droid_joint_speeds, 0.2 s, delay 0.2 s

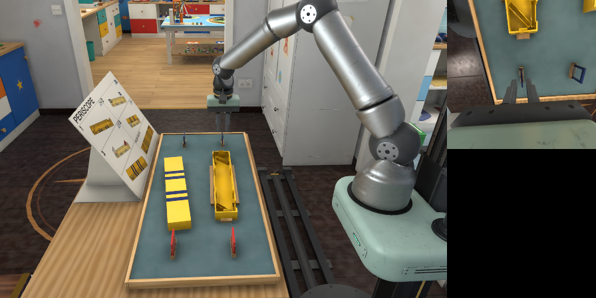R joints 43 36 -1 93 1 51 46, 446 -384 84, 0 0 -100, 100 1 0, 19. Torso joints 468. Camera 515 708 609, -6 -87 -49, -100 6 1

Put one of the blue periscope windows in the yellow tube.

[0.00, 0.04, 0.00, 0.01, 0.00, -0.05, 0.00, 0.83, 0.000]
